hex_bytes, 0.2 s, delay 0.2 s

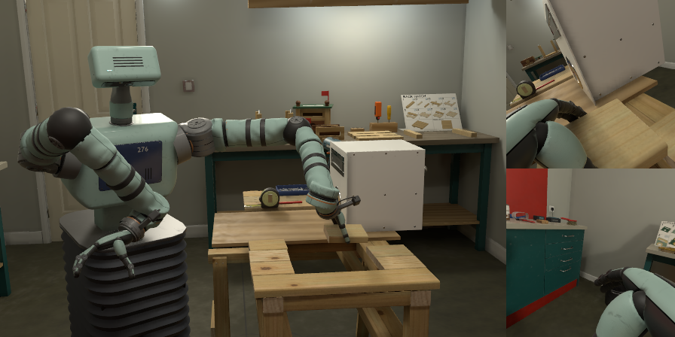R -341 448 1068, 4 75 -66, -94 -19 -27, 81, tips 13 -19 99, 18 97 99, 3 98 101. L 252 488 1426, 40 91 11, 4 10 -99, 81, tips 12 4 105, 17 -95 100, 3 -95 103. Base. Camera 1337, -1 20 98, 100 3 0

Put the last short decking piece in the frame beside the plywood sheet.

7FE8017FB80080080000080080080080080080080080080095866F8F082B8048042057FE7E78007FF80D80D80680E800800800800
